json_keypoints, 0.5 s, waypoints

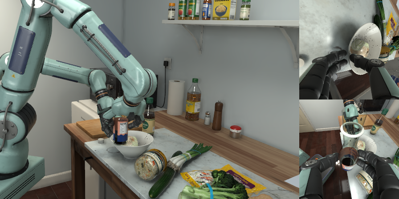R 255 -529 212, 64 37 -68, 50 -86 1, 46, tips 0 -37 176, 15 31 178, -15 32 178. L 468 -448 83, -29 -50 -82, -41 -71 57, 6, tips 0 12 176, 15 -16 178, -15 -16 178. Camera -730 -817 554, 95 18 -24, 20 -98 5
{"right": {"points": [178.5, -572.9, 292.9, 238.5, -500.1, 211.6, 271.9, -557.3, 212.0], "thumb": [0.0, -37.0, 176.1], "index": [15.2, 31.0, 178.1], "middle": [-15.2, 32.4, 177.6]}, "left": {"points": [502.5, -388.1, 181.2, 463.0, -456.7, 90.1, 473.4, -438.5, 75.5], "thumb": [0.0, 11.9, 176.1], "index": [15.2, -16.2, 178.0], "middle": [-15.2, -16.1, 177.9]}}

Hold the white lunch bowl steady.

{"right": {"points": [203.5, -590.2, 293.7, 266.8, -523.4, 212.5, 293.1, -568.4, 212.7], "thumb": [0.0, -22.8, 172.7], "index": [15.2, 19.7, 175.1], "middle": [-15.2, 19.4, 174.5]}, "left": {"points": [502.2, -388.6, 181.7, 463.8, -454.9, 88.7, 471.9, -440.6, 77.4], "thumb": [0.0, 10.9, 176.1], "index": [15.2, -14.2, 178.0], "middle": [-15.2, -15.1, 177.9]}}
